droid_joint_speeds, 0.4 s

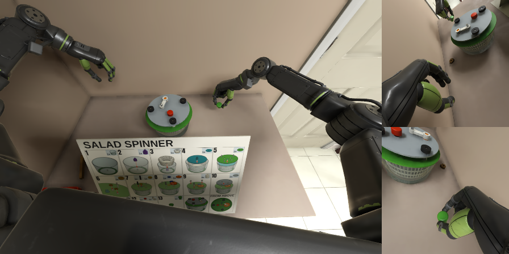R joints 76 27 -83 66 108 -58 -31, 557 -53 82, -20 9 -98, 42 91 0, 10, tips 15 31 124, 16 65 125, 7 45 63, -11 42 56, -22 42 51. L joints 87 62 -77 57 119 -86 -73, 521 436 195, 0 0 -100, -37 93 0, 27, tips 15 -26 125, 23 -68 125, 6 -68 126, -10 -41 66, -21 -39 59. Torso joints 404. Base. Head 9 56. Camera 94 13 560, 55 8 -83, 15 -99 0

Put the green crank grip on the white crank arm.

[-0.13, -0.09, 0.17, -0.41, 0.34, -0.20, 0.11, 1.00, 0.004, -0.002, 0.000, 0.000, 0.000, 0.000, 0.000, 0.000, 0.000, 0.000, 0.000, 0.000, 0.000, 0.000, 0.000, 0.00, 0.00, 0.00, 0.00, 0.00, 0.00, 0.00, 0.72, 0.000, 0.000, 0.000, 0.000, 0.000, 0.000, 0.000, 0.000, 0.000, 0.000, 0.000, 0.000, 0.000, 0.000, 0.000, 0.000, 0.000, 0.000, 0.000, 0.00, 0.00]
